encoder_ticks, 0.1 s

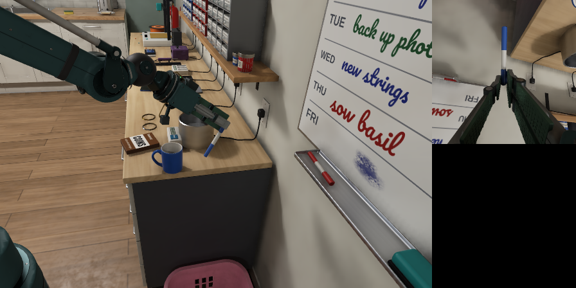R joints 18 -6 126 -23 42 21, 677 -287 249, 63 -47 -62, 52 84 -11, 15. Torso joints 21. Camera -28 -674 676, 73 42 -54, 52 -85 5
2247,1977,3483,1786,2525,2292,15,21

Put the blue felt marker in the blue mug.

2172,1962,3503,1672,2549,2483,0,21
